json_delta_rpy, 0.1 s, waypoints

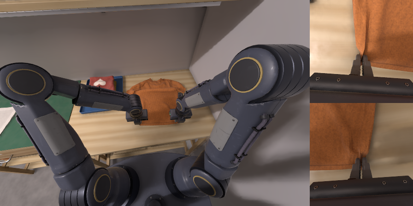R 352 -181 816, 12 0 -99, -2 -100 0, 4. L 369 48 817, 12 0 -99, -2 -100 0, 4. Base. Head -7 54. Camera 45 -9 1451, 58 -7 -81, -12 -99 0

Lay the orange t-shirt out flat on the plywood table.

{"right": {"position": {"x": -28.8, "y": 0.7, "z": 4.6}, "rotation": {"roll": -0.2, "pitch": 2.7, "yaw": 0.0}, "grip": 0.06}, "left": {"position": {"x": -31.1, "y": 0.8, "z": 4.9}, "rotation": {"roll": -0.2, "pitch": 2.6, "yaw": 0.0}, "grip": 0.06}, "base": {"forward": 0.6, "left": 0.2, "turn_left": 0.0}, "head": {"pan": 0.2, "tilt": -0.1}}
